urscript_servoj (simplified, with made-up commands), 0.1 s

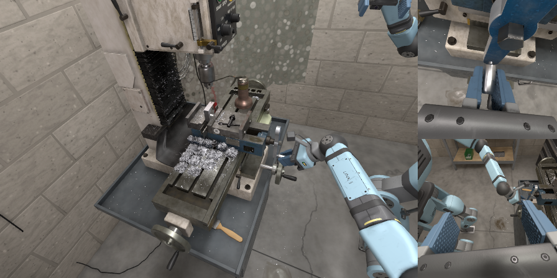R joints 31 38 -7 125 -67 87 -39, 435 -220 1292, -10 92 -38, 98 16 10, 94. L joints 43 28 -78 98 -1 -69 -100, 611 100 897, 76 0 -65, -1 -100 0, 17. Torso joints 424. Camera 563 650 1540, 39 -60 -70, -90 -42 -13
right: servoj([0.5382, 0.6665, -0.1254, 2.1852, -1.1749, 1.5113, -0.6869])
right: rq_move(0)
left: servoj([0.7563, 0.4828, -1.3674, 1.7020, -0.0181, -1.2045, -1.7484])
left: rq_move(209)
set_torso([0.424])

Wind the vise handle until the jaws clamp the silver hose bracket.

right: servoj([0.5403, 0.6657, -0.1282, 2.1882, -1.1776, 1.5098, -0.6832])
left: servoj([0.7563, 0.4964, -1.3641, 1.7111, -0.0168, -1.2034, -1.7480])
left: rq_move(216)
